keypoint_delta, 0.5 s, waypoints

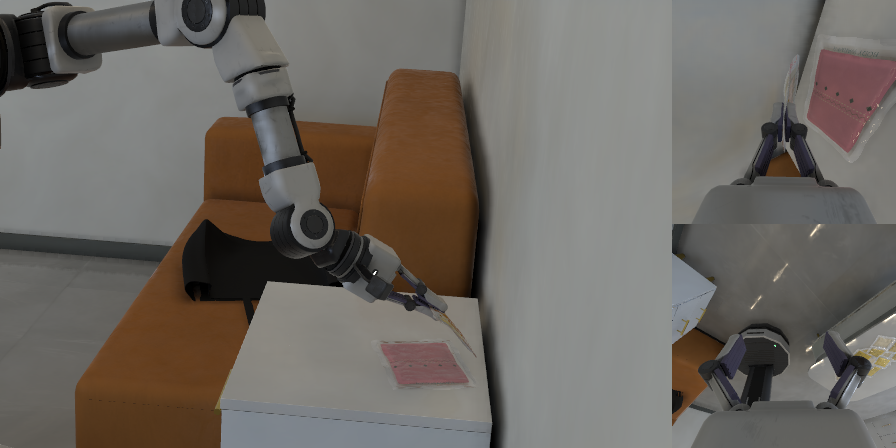R -423 450 916, 0 100 0, -76 0 -65, 96. L 165 557 1398, 84 51 16, -50 86 -9, 1. Camera 643, 2 30 95, 100 -6 0

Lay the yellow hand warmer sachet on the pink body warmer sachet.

R500500500500500500500501500 L461554493502496500498504499
